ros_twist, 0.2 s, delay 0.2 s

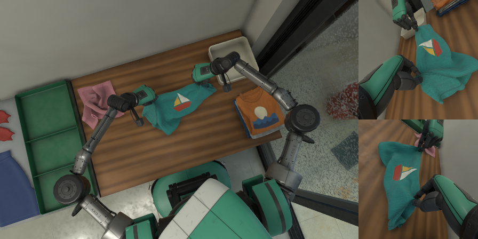R 579 -175 104, -3 -1 -100, 26 97 -2, 0, tips 15 38 125, 17 52 126, 6 45 63, -10 43 56, -22 42 51. L 564 65 103, -2 -1 -100, -35 94 0, 0, tips 16 -48 123, 16 -65 125, 7 -45 63, -10 -43 56, -22 -42 51. Base. Camera 282 23 1164, 16 -5 -99, -31 -95 0

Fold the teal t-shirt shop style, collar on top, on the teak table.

right_twist: {linear: {x: 0.000, y: 0.000, z: 0.000}, angular: {x: 0.00, y: 0.00, z: 0.00}}
right_gripper: {position: 0.000}
right_thumb: {thumb_x: 0.000, thumb_y: 0.000, thumb_z: 0.000}
right_index: {index_x: 0.000, index_y: 0.000, index_z: 0.000}
right_middle: {middle_x: 0.000, middle_y: 0.000, middle_z: 0.000}
right_ring: {ring_x: 0.000, ring_y: 0.000, ring_z: 0.000}
right_little: {little_x: 0.000, little_y: 0.000, little_z: 0.000}
left_twist: {linear: {x: 0.001, y: 0.001, z: 0.003}, angular: {x: 0.00, y: 0.00, z: 0.00}}
left_gripper: {position: 0.001}
left_thumb: {thumb_x: 0.000, thumb_y: 0.000, thumb_z: 0.000}
left_index: {index_x: 0.000, index_y: 0.000, index_z: 0.000}
left_middle: {middle_x: 0.000, middle_y: 0.000, middle_z: 0.000}
left_ring: {ring_x: 0.000, ring_y: 0.000, ring_z: 0.000}
left_little: {little_x: 0.000, little_y: 0.000, little_z: 0.000}
cmd_vel: {linear: {x: 0.000, y: 0.000}, angular: {z: 0.00}}
